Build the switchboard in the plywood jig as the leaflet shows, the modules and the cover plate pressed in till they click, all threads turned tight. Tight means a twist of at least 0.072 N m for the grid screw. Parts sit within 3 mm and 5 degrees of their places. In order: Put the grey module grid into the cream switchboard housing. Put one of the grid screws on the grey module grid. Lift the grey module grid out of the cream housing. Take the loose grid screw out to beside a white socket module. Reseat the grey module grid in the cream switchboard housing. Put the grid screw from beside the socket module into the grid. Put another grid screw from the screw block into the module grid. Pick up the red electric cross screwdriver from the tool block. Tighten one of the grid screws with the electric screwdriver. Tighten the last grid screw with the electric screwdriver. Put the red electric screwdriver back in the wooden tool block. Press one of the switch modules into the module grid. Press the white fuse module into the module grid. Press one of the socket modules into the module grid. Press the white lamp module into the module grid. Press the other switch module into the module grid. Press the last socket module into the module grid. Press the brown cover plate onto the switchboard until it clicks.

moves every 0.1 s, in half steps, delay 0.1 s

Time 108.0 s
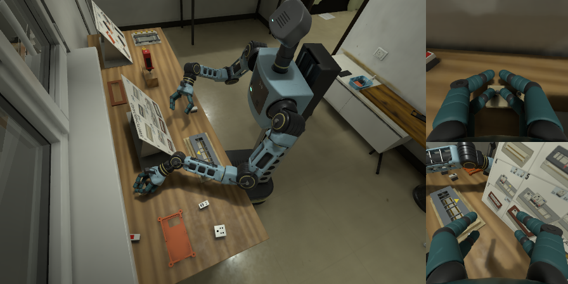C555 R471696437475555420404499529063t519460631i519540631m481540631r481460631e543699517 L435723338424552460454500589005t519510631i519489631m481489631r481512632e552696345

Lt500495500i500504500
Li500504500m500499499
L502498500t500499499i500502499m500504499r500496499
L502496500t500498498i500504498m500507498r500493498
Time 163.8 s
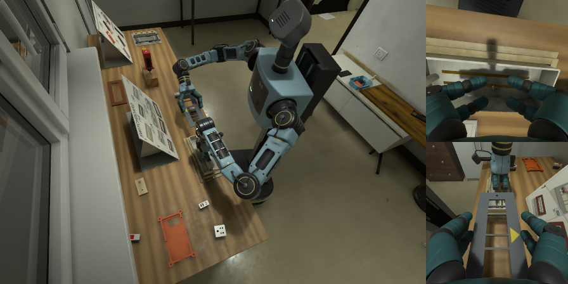C555 R487697442532557424408500461080t519452631i519548631m481550631r481450631e526673535 L509724386509600498547494412026t519521609i519479609m481479609r481521609e545673323

L502546498
L504534501500502500500
L502518500
hold
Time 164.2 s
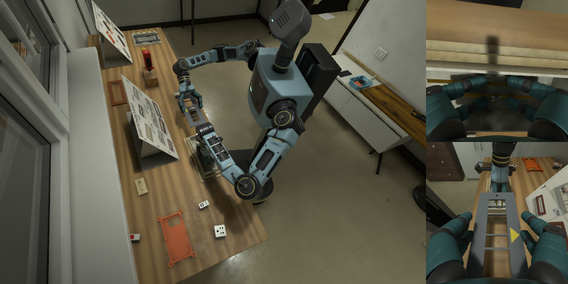C555 R487697442532557424408500461080t519452631i519548631m481550631r481450631e526673535 L510732386509600499545495411026t519521609i519479609m481479609r481521609e547675323

L502502500
hold
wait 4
L500500500t500495500i500505501m500505501r500495500
hold
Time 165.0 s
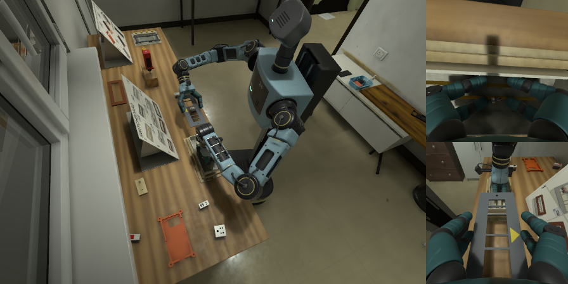C555 R487697442532557424408500461080t519452631i519548631m481550631r481450631e526673535 L510732386509600499544495411026t519521609i519479609m481479609r481521609e547675323

Lt500495499i500505500m500505500r500495500
Lt500495500i500505500m500505500r500495500
Lt500495500i500505500m500505500r500495500
Lt500495500i500505500m500505500r500495500
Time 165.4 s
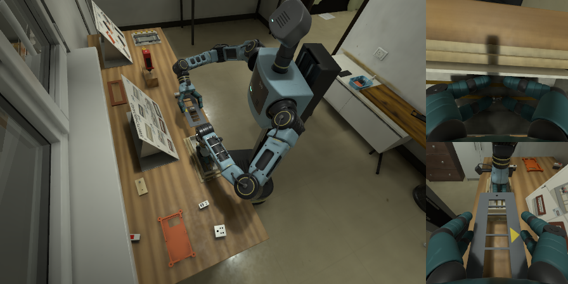C555 R487697442532557424408500461080t519452631i519548631m481550631r481450631e526673535 L509732386509600498544495411014t519515609i519485609m481485609r481515609e547675323

Lt500495500i500505500m500505500r500495500
Lt500495500i500505500m500499500r500501500
Lt500495500i500505500m500499500r500501500
Lt500495500i500505500
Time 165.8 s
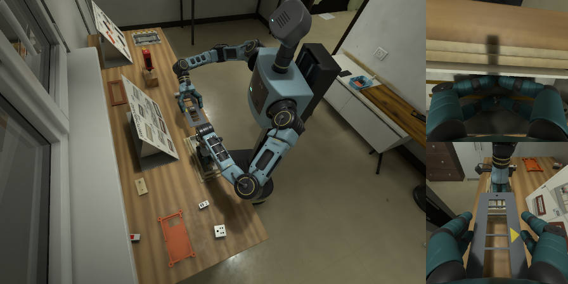C555 R487697442532557424408500461080t519452631i519548631m481550631r481450631e526673535 L509732386509600498545495411002t519509609i519491609m481488609r481512609e547675323

Lt500500499i500501499m500501499r500499499
Lt500499498i500502498m500504498r500496498
Li500502498
Lm500504499r500496499
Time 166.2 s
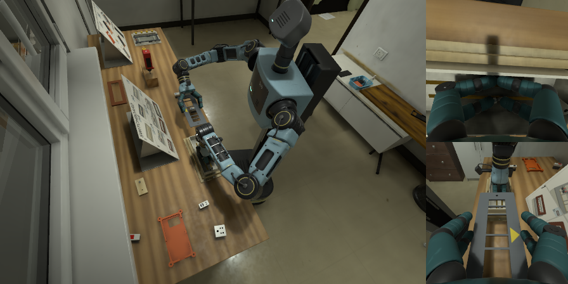C555 R487697442532557424408500461080t519452631i519548631m481550631r481450631e526673535 L509732386509600498544495411000t519507608i519493609m481488609r481512609e547675323

Lt500499500
hold
hold
hold
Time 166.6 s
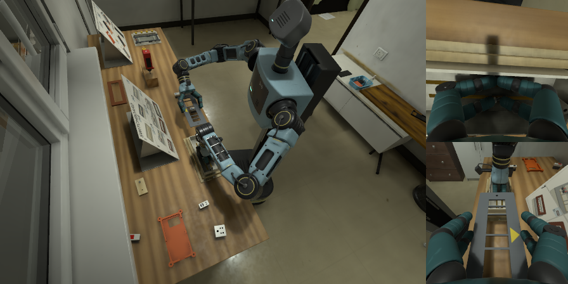C555 R487697442532557424408500461080t519452631i519548631m481550631r481450631e526673535 L509732386509600498544495411000t519507608i519493608m481489609r481512609e547675323

hold
hold
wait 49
L502488498
L500470498
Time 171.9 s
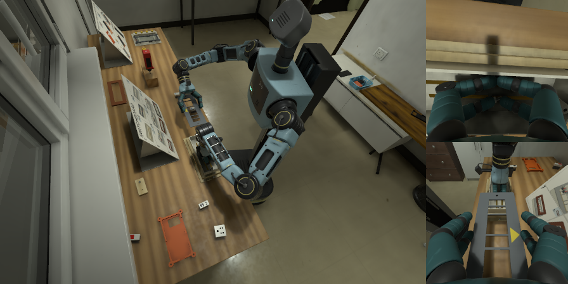C555 R487697442532557424408500461080t519452631i519548631m481550631r481450631e526673535 L509732386509600498544495411000t519507609i519493608m481489609r481512609e547675323

L497434494e487474490
L490406486
L468412457
L450438426
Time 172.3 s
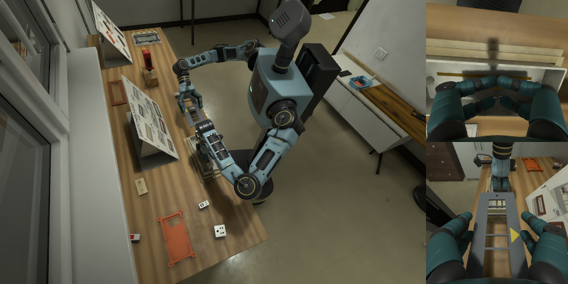C555 R487697442532557424408500461080t519452631i519548631m481550631r481450631e526673535 L509724385509600499545495411000t519507609i519493608m481490608r481512610e546672322

L465470398498492498500
L498490381498484498500
L526500372496478497500
L540504372496476497500
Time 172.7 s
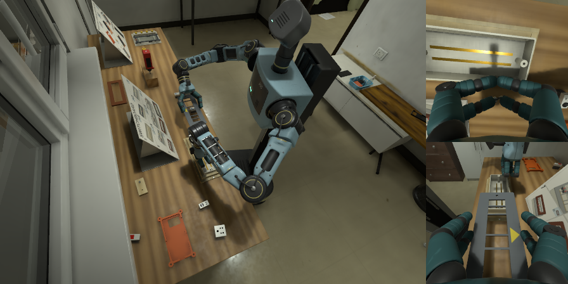C555 R487698442532557424408500461080t519452631i519548631m481550631r481450631e526673535 L503716371510600499548494412000t519507609i519493608m481490608r481512610e550665316

L544506371494476497500
L544506371494476497500
L544506371494476497500
L542506370496476497500
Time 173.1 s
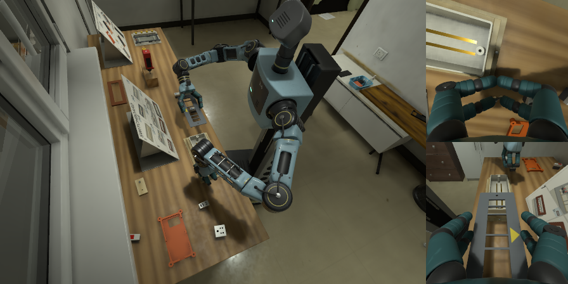C555 R487697442532557424408500461080t519452631i519548631m481550631r481450631e526673535 L509717350511599498559492420000t519507609i519493608m481490608r481512610e566657307

L544504371496476497500
L544504371496476497500
L544504371494476497500
L544506373494476497500
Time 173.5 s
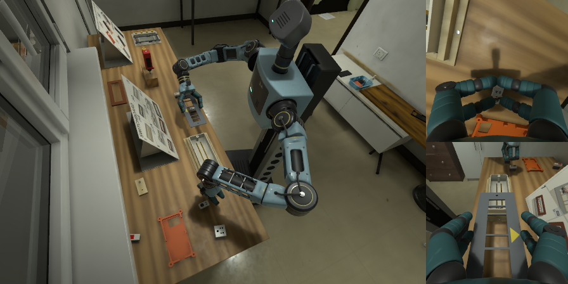C555 R487697442532557424408500461080t519452631i519548631m481550631r481450631e526673535 L516718328513599498569490429000t519507609i519493608m481490608r481512610e579646303

L541510376494476497500
L540516386496478497500
L529530419496484497500
L518540454
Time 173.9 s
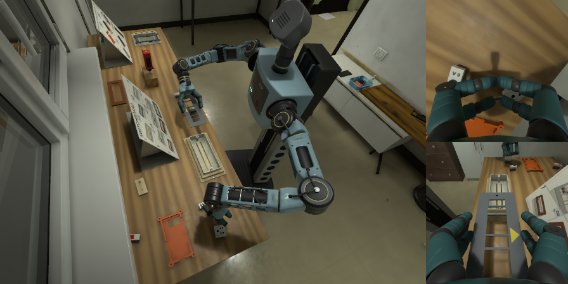C555 R487697442532557424408500461080t519452631i519548631m481550631r481450631e526673535 L522720308515599498578487439000t519507609i519493608m481490608r481512610e586639303

L506536483
L503524496
L502512500
hold
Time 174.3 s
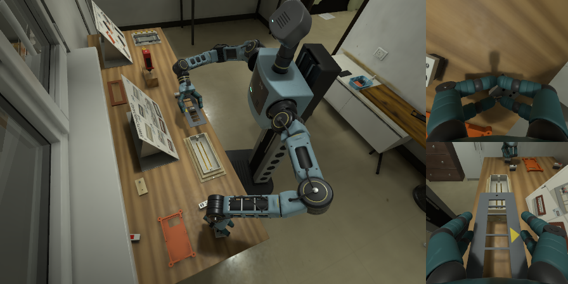C555 R487697442532557424408500461080t519452631i519548631m481550631r481450631e526673535 L524726302516599498580486442000t519507609i519493608m481490608r481512610e586640303

hold
hold
L497498508503496506500
L494496511508492513500
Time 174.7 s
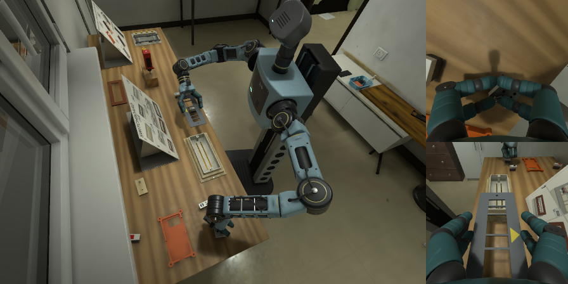C555 R487697442532557424408500461080t519452631i519548631m481550631r481450631e526673535 L525727302515599498580486442000t519507609i519493608m481490608r481512610e586640303

L495498509
L499500506
L500502502
L502502502
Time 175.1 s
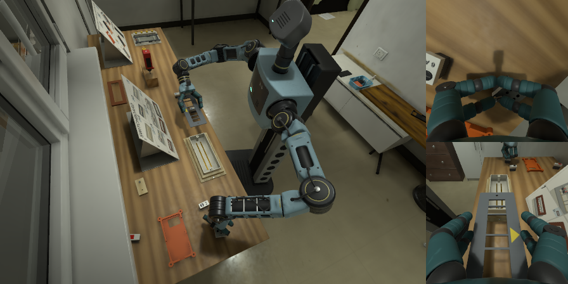C555 R487697442532557424408500461080t519452631i519548631m481550631r481450631e526673535 L524727303510599502583492444000t519507609i519493608m481490608r481512610e587639303

L502502502
hold
hold
hold
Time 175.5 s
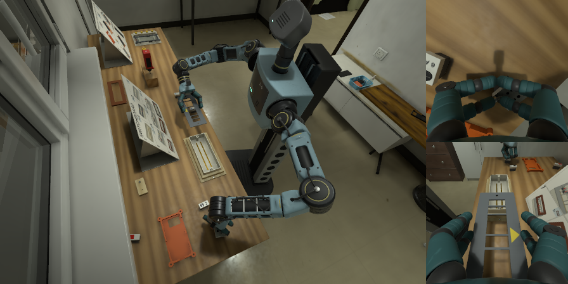C555 R487697442532557424408500461080t519452631i519548631m481550631r481450631e526673535 L523727303510599502583493445000t519507609i519493608m481490608r481512610e587639303

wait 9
L500500502
L500498502
hold
hold
hold
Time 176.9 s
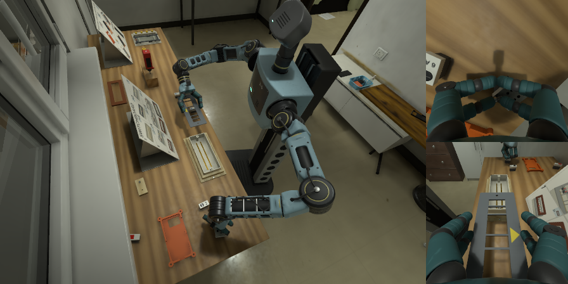C555 R487697442532557424408500461080t519452631i519548631m481550631r481450631e526673535 L523727303510599502583493445000t519507609i519493608m481490608r481512610e587639303

Lt500503500i500498500m500499500r500499498
Lt500509501i500491501m500493501r500505499
Lt500513501i500487501m500490501r500508499
Lt500512500i500488500m500490500r500509499
Lt500507500i500492500r500506500
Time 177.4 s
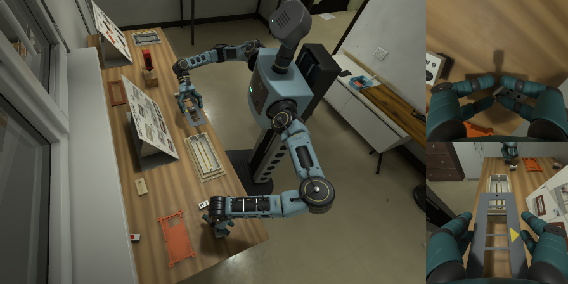C555 R487697442532557424408500461080t519452631i519548631m481550631r481450631e526673535 L523727303510599502583493445011t519514609i519487609m481485609r481515609e587639303

Lm500497500
hold
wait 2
R511502479 L502488502
R518504456 L502472502500498502500
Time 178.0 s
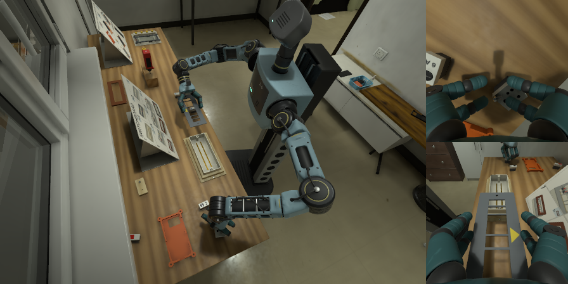C555 R487697442532557424408500461080t519452631i519548631m481550631r481450631e526673535 L523727303510599502583493445026t519521609i519479609m481479609r481521609e587639303

R530508427 L502450502500496502500
R537508406 L500438502498490500500
R543510391498500500500 L498448500494478499500
R546512385 L496470501492466499500
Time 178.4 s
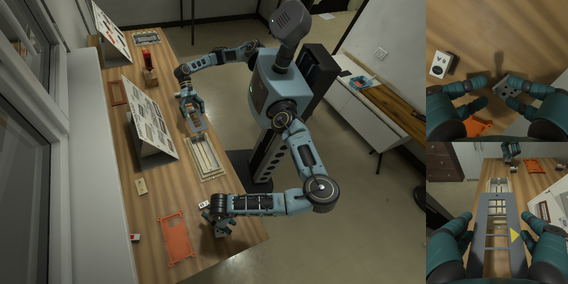C555 R491699432532557424408500461080t519452631i519548631m481550631r481450631e524676530 L523721303509600502584493447026t519521609i519479609m481479609r481521609e589636304

R547512381 L494486501490458501500
R547512381 L494494501488454500500
R549510381 L494496501488454500500
R549512381 L494498501488452498500
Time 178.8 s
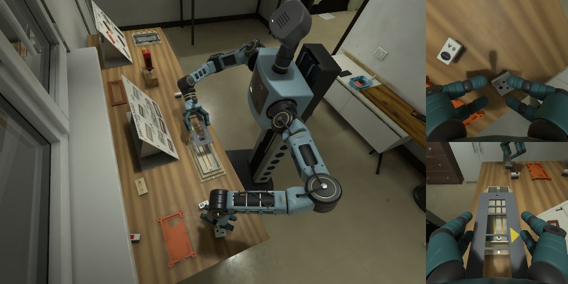C555 R497701412533556424408501461080t519452631i519548631m481550631r481450631e519682518 L522717303510600498594490466026t519521609i519479609m481479609r481521609e589635304

R546516387498502500500 L492498501488452500500
R542522397e486516423 L494498501488452500500
R530534429 L494498501488452500500
R517542462 L494498503488454500500
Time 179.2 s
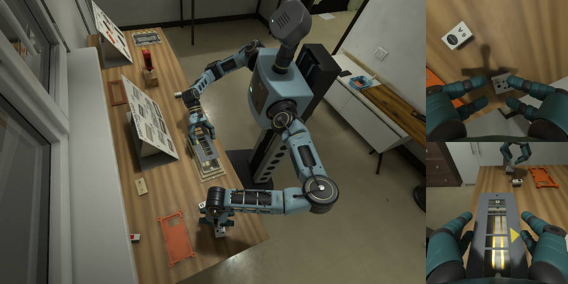C555 R505704393533556424408501461080t519452631i519548631m481550631r481450631e516686505 L521717303511599494599489493026t519521609i519479609m481479609r481521609e587637303

R508534487 L494496503488454498500
L492496501486452500500
L492496501486452500500
L492498501486452500500
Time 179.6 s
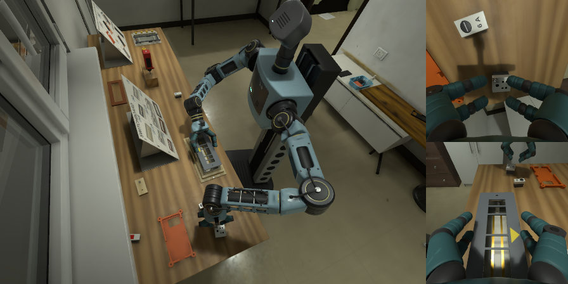C555 R507710388532556424408500461080t519452631i519548631m481550631r481450631e517687501 L520717303513599491597489521026t519521609i519479609m481479609r481521609e585639303

L494498501488452500500
L494498501488454500500
L494496501488454500500
L492498501488452498500
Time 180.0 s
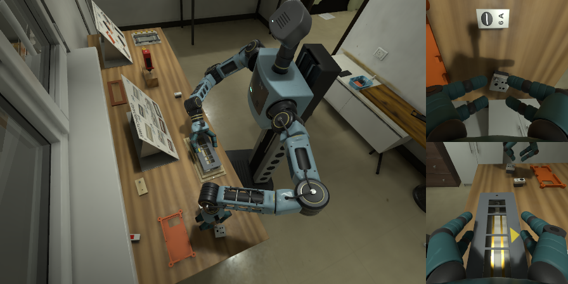C555 R507710388532556423408500461080t519452631i519548631m481550631r481450631e517688501 L518717302516598487588491547026t519521609i519479609m481479609r481521609e583642303

L492498501488452498500
L492498501488452500500
L494498501486454500500
L495498503488458500500
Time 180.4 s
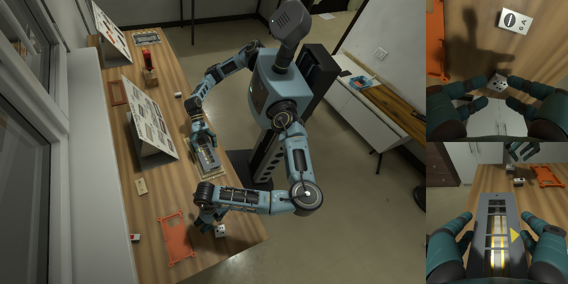C555 R507710388532556423408500462080t519452631i519548631m481550631r481450631e517688501 L517716302521597486571495570026t519521609i519479609m481479609r481521609e580646303

L496498501490464501500
L496496501492472499500e486504500
hold
L500498502496492499500
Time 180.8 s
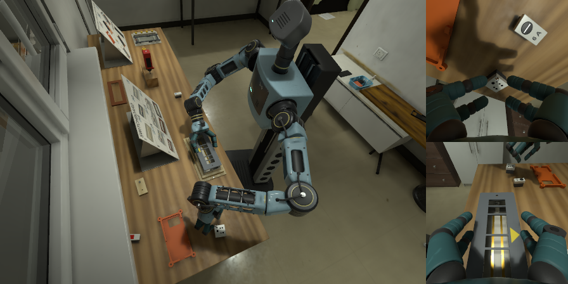C555 R507710388532556423408500462080t519452631i519548631m481550631r481450631e517688501 L516716302524596485554499584026t519521609i519479609m481479609r481521609e577648303

L502498502
hold
hold
hold
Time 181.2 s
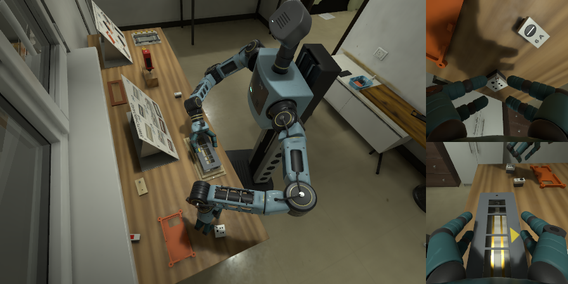C555 R507710388532556423408500462080t519452631i519548631m481550631r481450631e517688501 L515716302525596485551500586026t519521609i519479609m481479609r481521609e576647304

hold
hold
R499498504
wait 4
R504514503
R504528501
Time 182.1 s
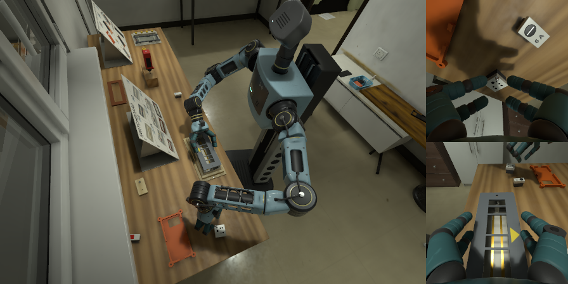C555 R506710388532556423408500462080t519452631i519548631m481550631r481450631e517687501 L515716302525596485551500586026t519521609i519479609m481479609r481521609e577647303

R504536501
R502532502
R502522502500500502500
hold
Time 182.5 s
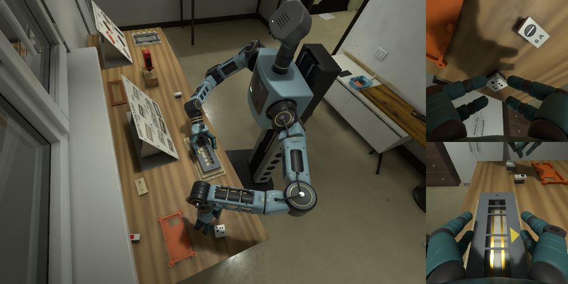C555 R507715388532556423408500461080t519452631i519548631m481550631r481450631e518689501 L515716302525596485551500586026t519521609i519479609m481479609r481521609e577647303

hold
hold
hold
Rt500493500i500507500m500461498r500539498
Rt500483500i500518500m500473506r500527506
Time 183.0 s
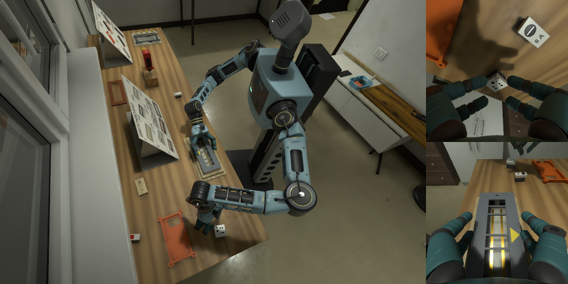C555 R507716388532556423408500461080t519452631i519548631m481550631r481450631e519689501 L516716302525596485551500586026t519521609i519479609m481479609r481521609e577647303

Rt500483500m500476507r500523507
Rm500480506r500520506
Rm500483504r500517504
Rm500486503r500514503
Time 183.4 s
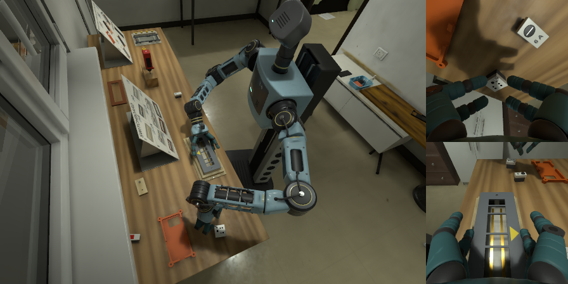C555 R506716389532556423408500462112t519434632i519564631m481551636r481449636e518689501 L515716303525596484551501586026t519521609i519479609m481479609r481521609e576647304

Ri500501500m500489503r500511503
Rm500492502r500509502
Rm500495501r500506501
Rm500497500r500503500
Rm500500499r500500499
